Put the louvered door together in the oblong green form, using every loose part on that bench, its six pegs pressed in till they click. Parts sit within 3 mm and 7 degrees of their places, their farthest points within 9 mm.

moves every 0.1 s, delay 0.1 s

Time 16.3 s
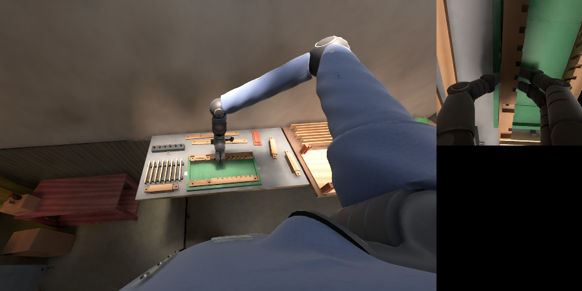C551 R501694388500600501510501400031t500474675i515528677m485527677e591548385 E485550

R499499501499499497500
R499500500500500498500
R500502499
R499503499
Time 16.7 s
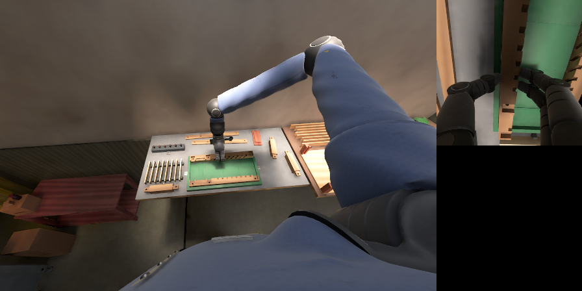C551 R502695388504600500510499401031t500474675i515528677m485527677e588548385 E485550

R497502500
R496501500
R497501499
R499502499
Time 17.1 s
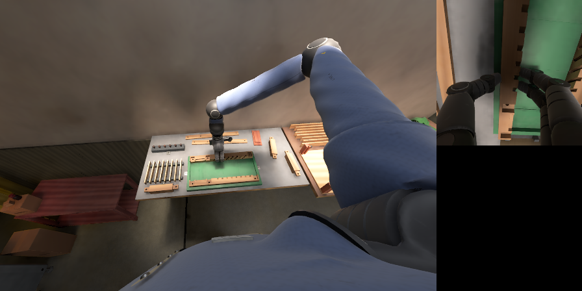C551 R501697389504600500510499401031t500474675i515528677m485527677e586550386 E485550

R499502500500500501500
R499501501
R500501501500500502500
R500500500
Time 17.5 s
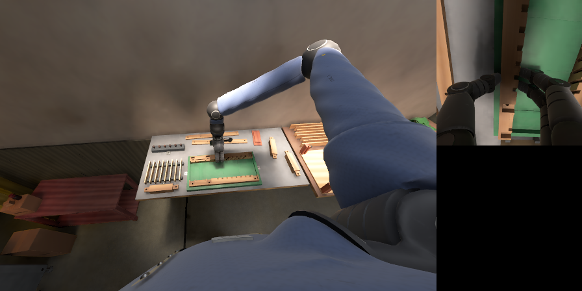C551 R501698389503600500511499401031t500474675i515528677m485527677e587551386 E485550

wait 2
Rt500518494i500484496m500485496
Rt500507498i500494499m500494499
Rt500499500i500501500m500501500
R500497499t500498500i500502500m500502500
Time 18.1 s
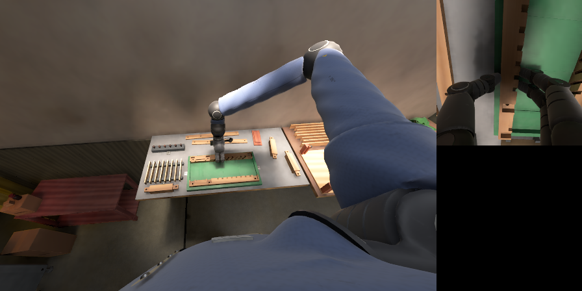C551 R501699390502600500511499401032t500473676i515528678m485528678e588551385 E485550

R500491499m500502500
R500485499i500501499
R499484498t500499500
R499487498t500497500i500501500
